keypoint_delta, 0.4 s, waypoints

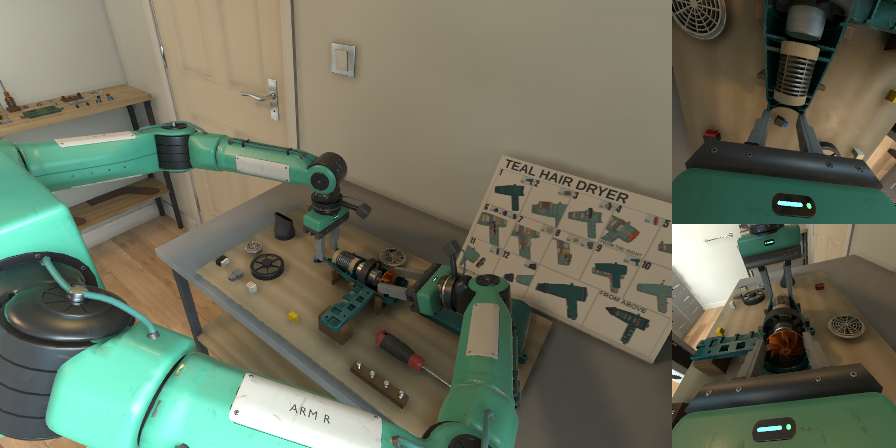R 130 573 596, -73 34 59, 63 1 78, 55. L -13 587 712, 0 100 -1, -63 0 -78, 38. Base. Camera 651, 1 58 81, 100 -2 0

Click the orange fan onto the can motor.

R493499507506501505494501491 B500500500
